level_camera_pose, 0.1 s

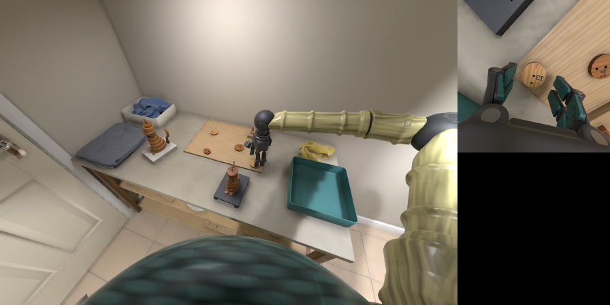R 146 594 525, 0 100 0, -17 0 99, 71. Base. Head 4 46. Camera 657, 0 72 69, 100 0 0
R537648381500600500483500599071 B500500500 E500500

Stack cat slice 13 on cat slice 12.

R536654381
